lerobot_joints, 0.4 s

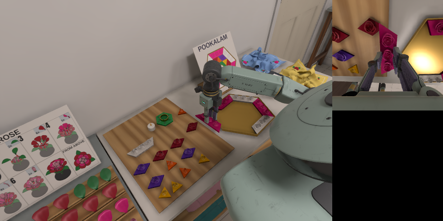R joints 73 107 -65 118 -63 103 37, 596 -65 90, 0 0 -100, 25 -97 0, 27. Torso joints 462. Base. Camera 66 314 761, 69 -23 -68, -41 -90 -12
{"j1.pos": 73.2, "j2.pos": 106.8, "j3.pos": -64.8, "j4.pos": 117.8, "j5.pos": -63.0, "j6.pos": 103.0, "j7.pos": 37.1, "grip.pos": 23, "t1.pos": 462.1, "forward.pos": 0.0, "left.pos": 0.0, "turn_left.pos": 0.0}

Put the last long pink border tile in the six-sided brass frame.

{"j1.pos": 87.9, "j2.pos": 106.3, "j3.pos": -62.9, "j4.pos": 121.0, "j5.pos": -61.4, "j6.pos": 103.4, "j7.pos": 7.6, "grip.pos": 0, "t1.pos": 462.2, "forward.pos": 0.0, "left.pos": 0.0, "turn_left.pos": 0.0}
